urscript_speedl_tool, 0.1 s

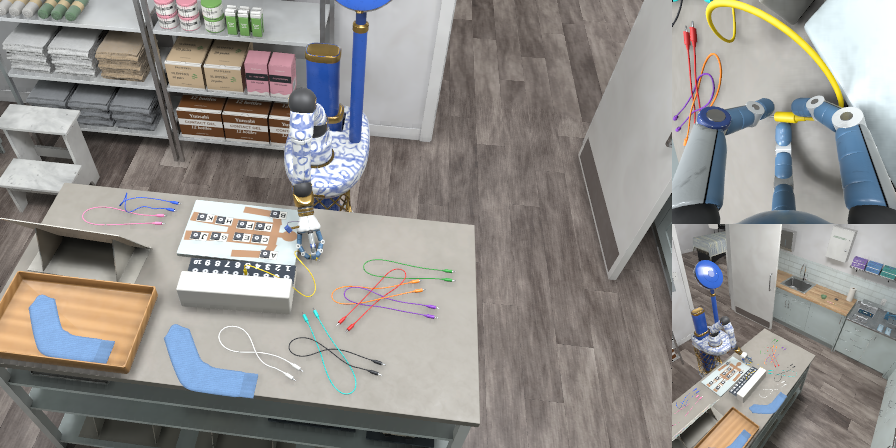R -59 1778 1353, 16 71 -68, -15 70 70, 21, tips 0 -20 146, 16 8 146, -16 8 146. Base. Camera 1796, 1 76 65, 100 -1 0

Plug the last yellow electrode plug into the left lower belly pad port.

speedl(in_tool([0.000, 0.000, 0.000, 0.00, 0.00, 0.00]), a=5)
rq_move(198)
set_thumb([0.000, 0.010, 0.002])
set_index([0.000, 0.000, 0.000])
set_middle([0.000, 0.000, 0.000])
set_base([0.000, 0.000, 0.00])
